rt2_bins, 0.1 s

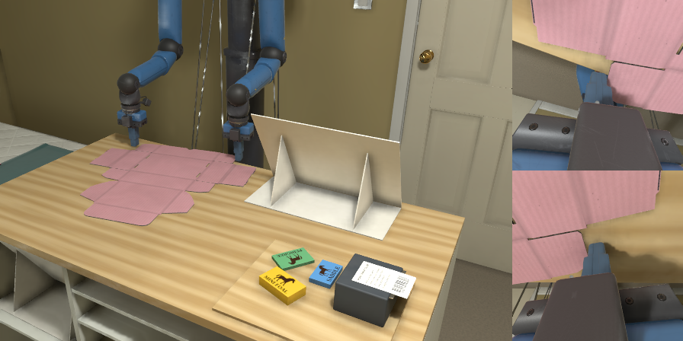R 417 -152 18, 0 0 -100, 22 -97 0, 0. L 326 247 18, 0 0 -100, 22 -98 0, 0. Base. Camera 1669 1103 737, -78 -45 -44, -51 86 0

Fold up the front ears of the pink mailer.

0 128 128 128 128 128 128 255 128 128 128 128 128 128 254 128 128 128
